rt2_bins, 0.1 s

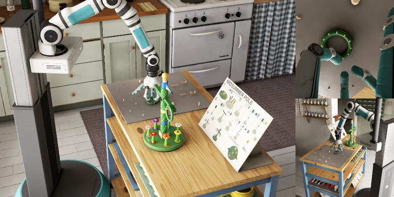R 568 119 852, 0 0 -100, 7 -100 0, 28, tips 0 -22 132, 110 -35 132, 13 18 133, -13 17 133, -111 -36 131. Base. Camera 740 -1981 2073, -8 86 -50, 100 9 -1

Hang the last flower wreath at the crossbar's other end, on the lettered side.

0 128 128 128 128 128 128 210 128 128 128 128 128 128 128 128 128 128 128 128 128 128 128 128 128 128
